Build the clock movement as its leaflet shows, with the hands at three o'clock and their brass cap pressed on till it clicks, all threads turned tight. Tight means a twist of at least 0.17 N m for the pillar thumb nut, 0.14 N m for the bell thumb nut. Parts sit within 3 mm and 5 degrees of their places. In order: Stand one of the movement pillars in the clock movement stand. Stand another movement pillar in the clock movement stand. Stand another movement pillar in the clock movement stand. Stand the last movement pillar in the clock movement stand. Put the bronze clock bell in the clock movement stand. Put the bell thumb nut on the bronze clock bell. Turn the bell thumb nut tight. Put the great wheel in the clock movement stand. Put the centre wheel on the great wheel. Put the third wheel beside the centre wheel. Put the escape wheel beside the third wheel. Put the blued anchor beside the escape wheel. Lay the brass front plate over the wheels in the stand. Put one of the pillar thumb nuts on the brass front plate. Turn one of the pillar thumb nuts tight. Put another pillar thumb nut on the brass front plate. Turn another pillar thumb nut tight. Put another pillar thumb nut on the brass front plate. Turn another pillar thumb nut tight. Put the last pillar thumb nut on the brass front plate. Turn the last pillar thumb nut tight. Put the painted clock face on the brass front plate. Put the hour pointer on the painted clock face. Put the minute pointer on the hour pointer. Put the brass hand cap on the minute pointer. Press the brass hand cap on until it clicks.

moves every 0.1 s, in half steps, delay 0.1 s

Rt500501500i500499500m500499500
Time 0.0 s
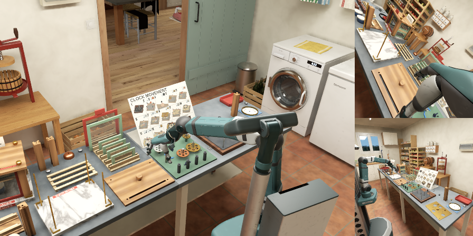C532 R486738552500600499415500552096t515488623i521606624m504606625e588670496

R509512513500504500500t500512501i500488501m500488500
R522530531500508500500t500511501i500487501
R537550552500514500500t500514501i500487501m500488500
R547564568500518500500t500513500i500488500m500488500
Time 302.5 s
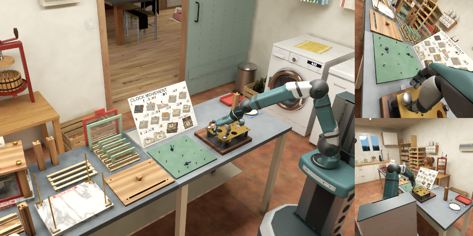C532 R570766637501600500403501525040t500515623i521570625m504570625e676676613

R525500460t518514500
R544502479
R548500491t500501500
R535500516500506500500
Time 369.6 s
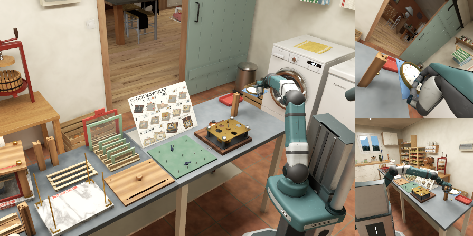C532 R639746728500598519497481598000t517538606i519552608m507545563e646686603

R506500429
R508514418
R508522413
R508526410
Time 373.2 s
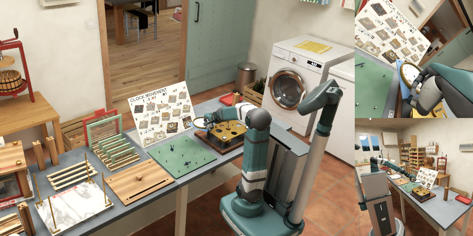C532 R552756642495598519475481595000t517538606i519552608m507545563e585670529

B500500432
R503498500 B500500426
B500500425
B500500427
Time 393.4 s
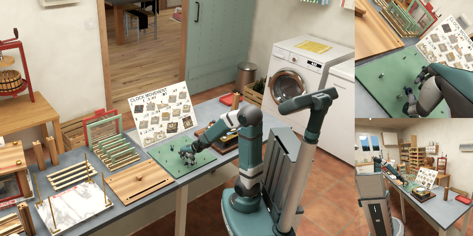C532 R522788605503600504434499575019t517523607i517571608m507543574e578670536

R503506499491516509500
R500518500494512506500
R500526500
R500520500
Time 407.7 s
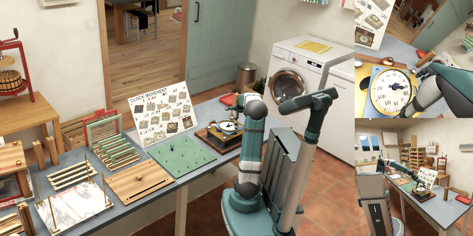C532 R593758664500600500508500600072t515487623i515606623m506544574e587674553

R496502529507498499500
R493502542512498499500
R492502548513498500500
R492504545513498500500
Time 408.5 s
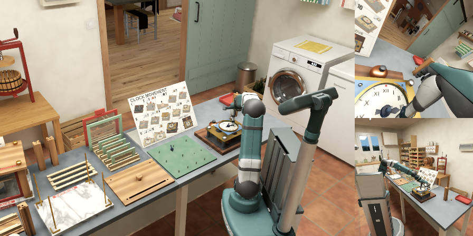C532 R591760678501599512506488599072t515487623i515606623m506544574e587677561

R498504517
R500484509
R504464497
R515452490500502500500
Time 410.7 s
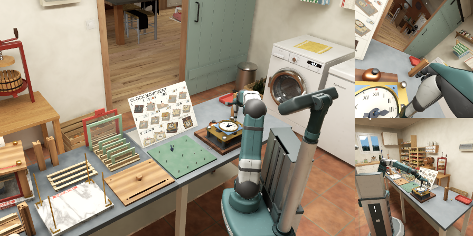C532 R594754678501599512508488599072t515487623i515606623m506544574e588676560

R489540503
R495524513
R494506520
R498480512
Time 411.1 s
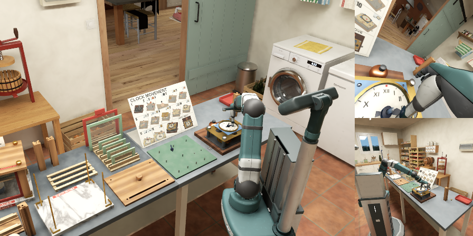C532 R591762679501599512506488599072t515487623i515606623m506544574e587678563

R503460499
R516454488
R524458485500504500500
R519474490500504500500
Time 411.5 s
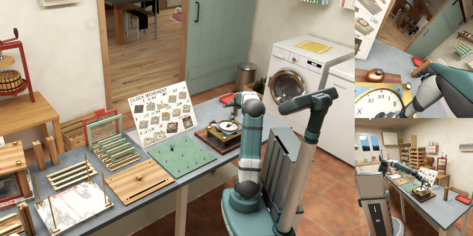C532 R592756680501599512506488599072t515487623i515606623m506544574e588677562

hold
R501500498
hold
hold
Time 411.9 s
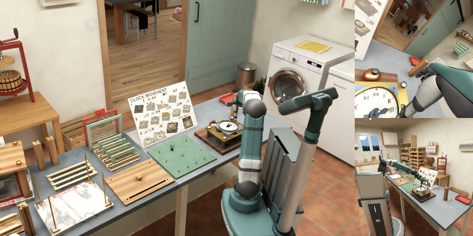C532 R594753678501599512508488599072t515487623i515606623m506544574e588676560

hold
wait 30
R476500489499494497500t500503501i500496502
R449500477499486497500t500512501i499482498
R423500466498480495500i500482498
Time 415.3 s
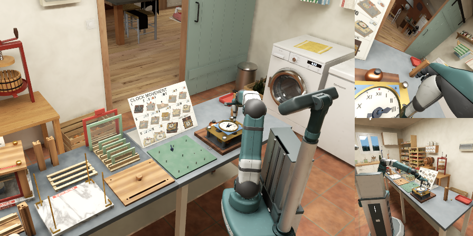C532 R591753677502599512505488599070t515489623i515604624m506544574e588676559

R411500459497476494500t500512500i500486494
R401502456497472494500t500509496i501487484
R399504455497472494500t500511490i501489486
R399506455497472494500t501513483i501490490
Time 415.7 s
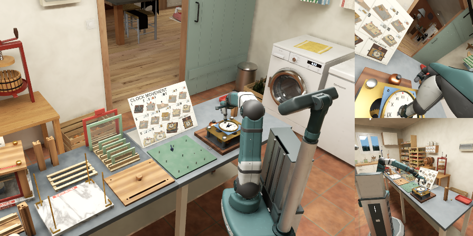C532 R574753669504599511487489599042t515505623i516579614m506544574e584674553

R398510454498470492500t501511485i500498497
R396514453499470493500t501511491i501495500
R398518454499470493500t499500501i500498500
R399522455498470495500t500502500i501494499m500500497
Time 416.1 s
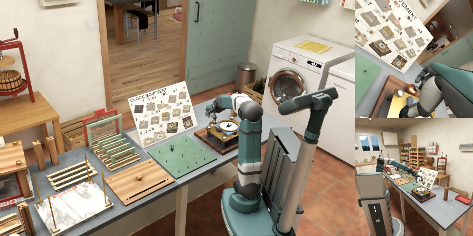C532 R554755660508599512467492594024t516519607i517573608m506544574e581672548

R399526455498470495500t500503499i500499500m501500500
R399532455498470495500t500502497i500498499
R401540456499470493500t501503499i500501501m500500502
R406546456498472495500t500500499i500499500m499500500
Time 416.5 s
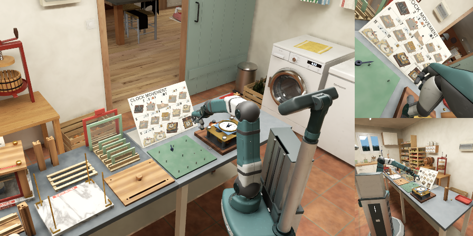C532 R535761651510599513447494585021t516521606i517570607m507543574e577672547

R407550457500472496500t500502499i500497499m500500497
R407554457500472496500t500501500i500501500m501500500
R409554458501472494500m500500501
R413554460500474496500
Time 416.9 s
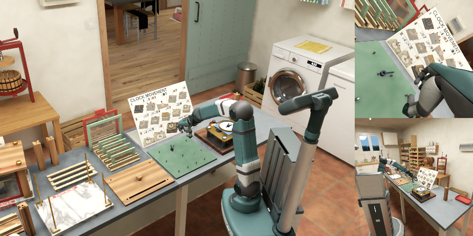C532 R517771643512598515431497572019t516522606i517569607m507543573e572674550

R421552462500476496500
R439554470501482498500
R460552481501488498500
R481534490
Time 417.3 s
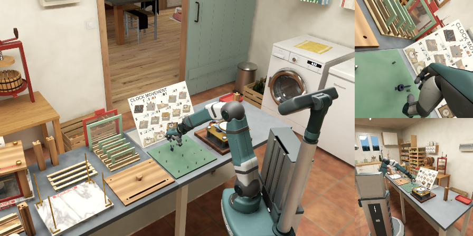C532 R504782637513598518421499561020t517523606i517571608m506544574e564677555

hold
hold
hold
hold
hold
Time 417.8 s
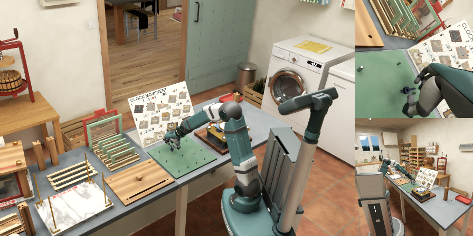C532 R502785636513598518420499560020t517523606i517571608m506544574e562678557

hold
R499500502
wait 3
R501510498497504501500
R501520498496506503500
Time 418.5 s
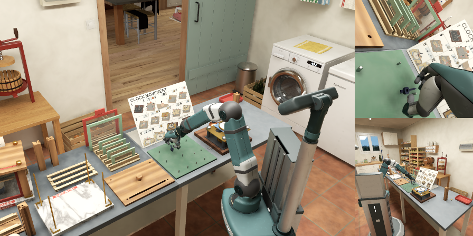C532 R502785636513598518420499560020t517523606i517571608m506544574e562679557

R500530500
R500530500499502502500
R500520500
hold
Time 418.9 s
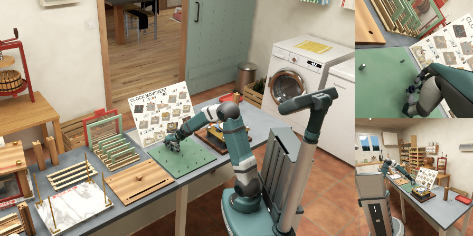C532 R502791636512598515422499563020t517523606i517571608m506544574e560680559

hold
Rt501505500i501495500
hold
Ri500495500
Ri500495500
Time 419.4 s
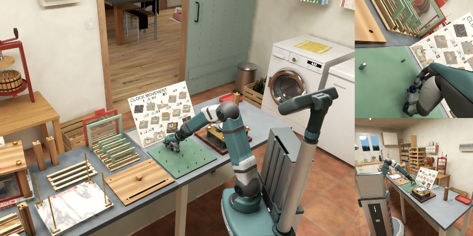C532 R502791636512598516422499563015t517526606i518568608m506544574e560680560

Rt500501500i500495500
Rt500502500i501495500
Rt500503500i501495500
Rt500504500i500495500
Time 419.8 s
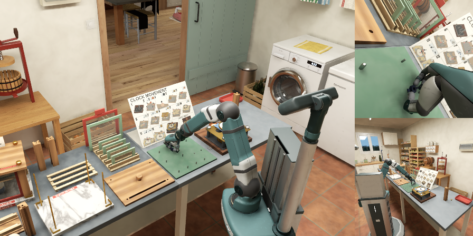C532 R502791636512598516422499563010t517528606i518563608m506543574e560680560

Rt500504500i500495500
Rt500500499i500499499
Rt501502498i501497498m500500498
Rm500500497
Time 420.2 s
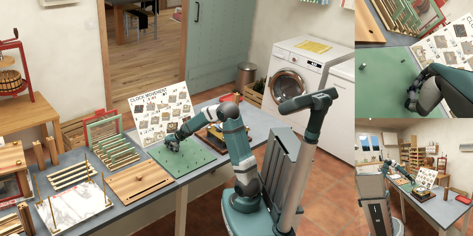C532 R502791636512598516422499563006t517530607i518560608m506543574e560680560

Rt501504499i501496499m500500497
Rt500503499m500500497
Rm500500497
Ri500496498m500500497
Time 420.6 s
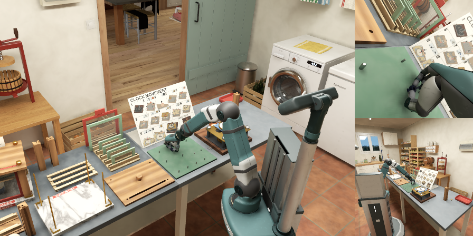C532 R502791636512598516422499563005t518531606i519560608m506544571e560680560

Rt500501499m500500497
R500500500t499500499i500497498m500500497
R502492501i500497499m500500499
R502482501
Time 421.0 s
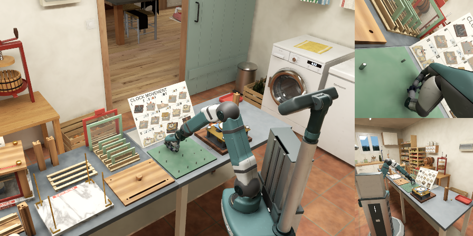C532 R502791636512598516422499563005t518531606i518560608m506544567e560680560

R500466500m500500501
R504454502
R523446508500506500500
R548448517498510499500
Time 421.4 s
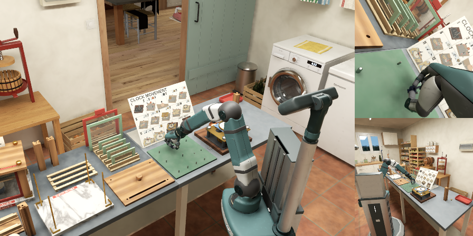C532 R502785636512598516422499563006t517531606i518560608m506543567e562678557

R574450526498516499500
R590450535500520500500
R600450538500522500500
R603450537500522500500
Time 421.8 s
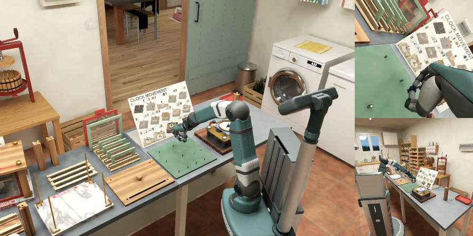C532 R515775641513598514429499571006t517531606i518560608m506543567e570675552

R606450539501524498500
R608452540501524498500t500502499i501496498
R610456541499524497500m500501499
R610460541498524499500t500503499i501495498
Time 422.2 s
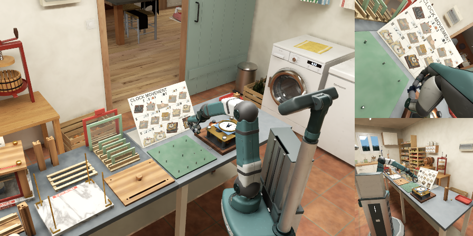C532 R535765648515598512441499581005t517531606i518560608m506543567e577672547

R612464542498524499500m500501498
R614470541501524498500
R618474543501524498500
R618478543501526498500
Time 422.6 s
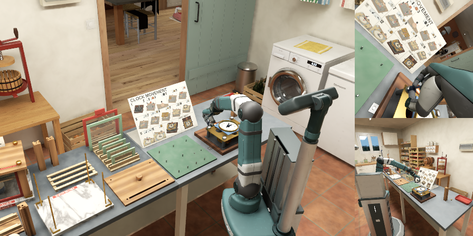C532 R557757655517598508456500590005t517532607i518560608m506545565e581672546

R612488540500524500500
R604502535500522500500
R581518527501516498500
R552532517501508498500
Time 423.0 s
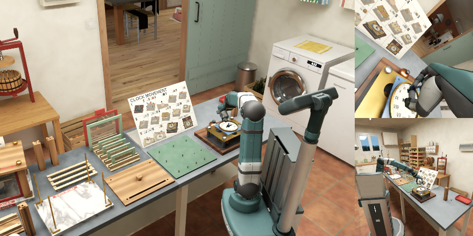C532 R578754663518598505472500596005t517532607i518560608m506545565e584673550

R528526508501504498500
Rt500501499i500496498
Rm500500501
Rm500499502
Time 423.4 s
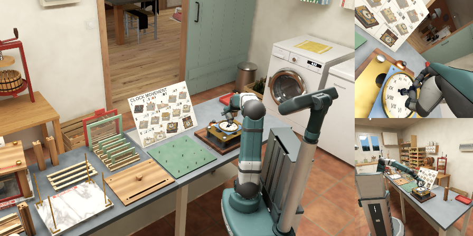C532 R585759665519598505476500597005t517532607i518560608m506545565e585674553

R500500500
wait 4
R501504498500496496500
R499506497502490492500
R498506499502488492500
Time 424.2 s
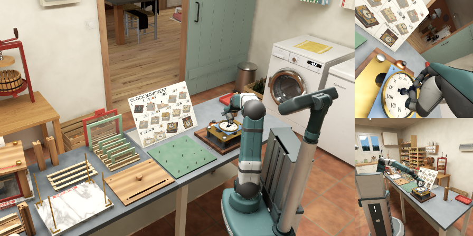C532 R585759665519598505475500597005t517532607i518560608m506544567e585674553

R498504499502488492500
R498506499
R500508500
R500512500500500500500
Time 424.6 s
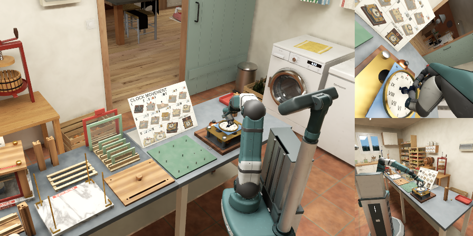C532 R585760665524597508468500595005t517532607i518560608m506544567e585674553

R500514500
R500510500
hold
hold
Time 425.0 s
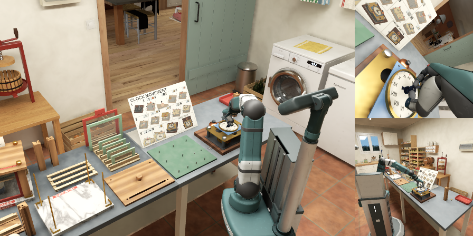C532 R585763665524597508468500595005t517532607i518560608m506544567e585674554

hold
R498508499
R500514500i501497499m500500501
R500512500t500500499i500499500
R500506500t500499500i500501500m500500499
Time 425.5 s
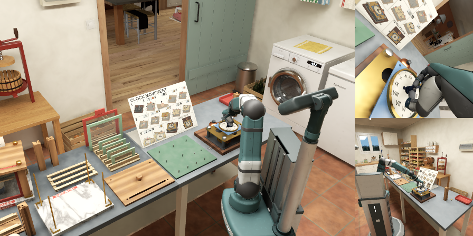C532 R585764665524597508468500595005t517532607i518560608m506544567e585674555

Rt500496501i500503499m500500499
Rt500494501i500505499
Rt500492500i499509499m500500504
Rt500497499i499506500m500500505
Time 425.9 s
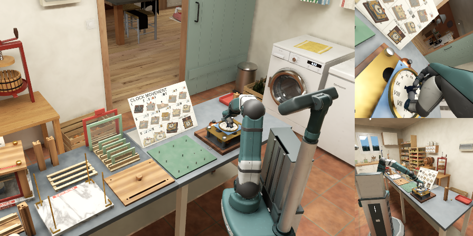C532 R585765665524597508468500595010t517528607i518563608m506544567e585674555

Rm500500506
Rm500500504
hold
hold
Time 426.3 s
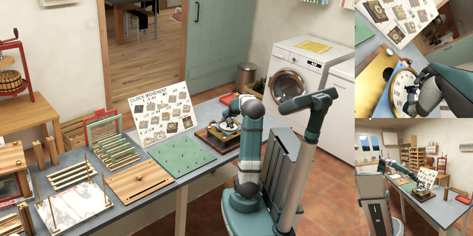C532 R585765665524597508468500595016t517525606i517569608m506543573e585674555

R500482500m500500501
R502468501
R504470500501506503500
R509486500499512506500
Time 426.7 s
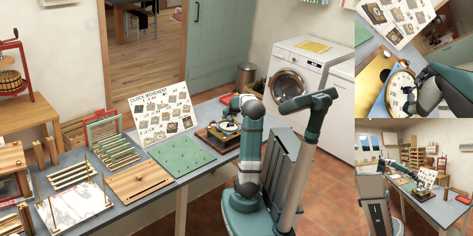C532 R585761665524597508468500595016t517525606i517569608m506543574e585674554

R513492500498518512500
R517494498497524514500
R521494500498526517500
R523496499498528517500
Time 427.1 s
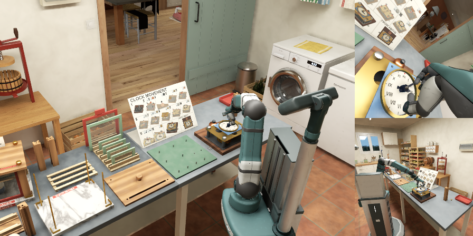C532 R588759665516599504481499598016t517525606i517569608m506543574e586674553

R523496499498528517500
R521494500498526517500
R519494499499524515500
R516496500501520512500
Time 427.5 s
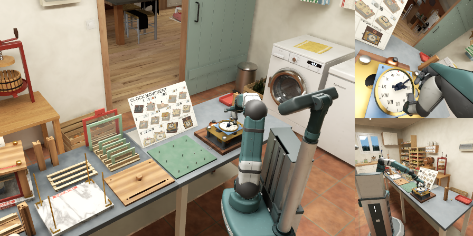C532 R591759664505600500501500600016t517525606i517569608m506543574e587674553

R510498498501512507500
hold
hold
hold
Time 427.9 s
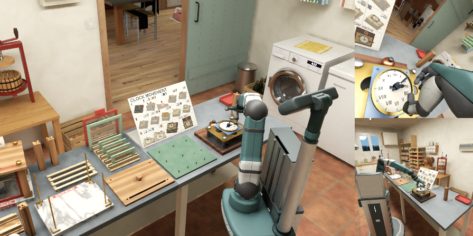C532 R593758664500600500508500600016t517525606i517569608m506543574e587674553

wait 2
Rt500498504i499504506m500500504
Rt500489514i500515515m499503521
Rt502475517i501528516m498525542
Rt501468512i503531509m498549544
Rt500473504i505520502m499558529
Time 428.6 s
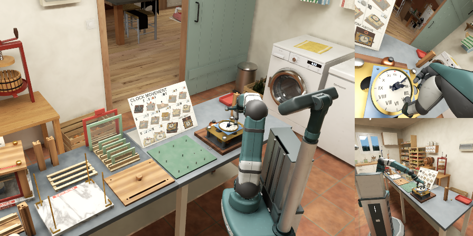C532 R593758664500600500508500600036t518514619i516585622m505546596e587674553

Rt497486499m500535511
Rt497494499i502502500m500519501
Rm500508499
hold
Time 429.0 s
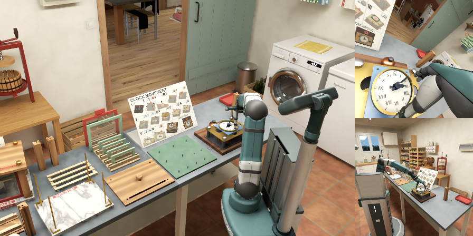C532 R593758664500600500508500600096t516489623i521605624m504600626e587674553

hold
R500498521503500499500
R498498542507498499500
R496498562510498498500
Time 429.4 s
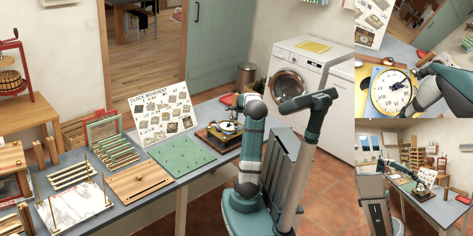C532 R593758665500600501508499600096t515487623i521604625m504606625e587674554

R496498566512498499500
R498496567512500499500
R497500560512500499500
R498510542509500500500
